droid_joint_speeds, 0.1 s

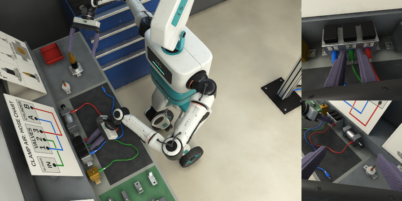R joints 106 104 -78 124 -61 63 -18, 410 -325 271, 62 53 -58, 64 -76 -1, 120. L joints 79 28 -92 104 -147 71 83, 606 53 50, 73 -11 -67, -9 -99 8, 25. Torso joints 360. Base. Camera 651 733 1463, -27 -44 -86, -83 56 -2

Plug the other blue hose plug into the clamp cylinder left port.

[0.00, 0.00, 0.00, 0.00, 0.00, 0.00, 0.00, 0.06, 0.12, 0.15, 0.08, 0.19, 0.18, -0.04, -0.20, 0.72, 0.000, 0.000, 0.000, 0.00]
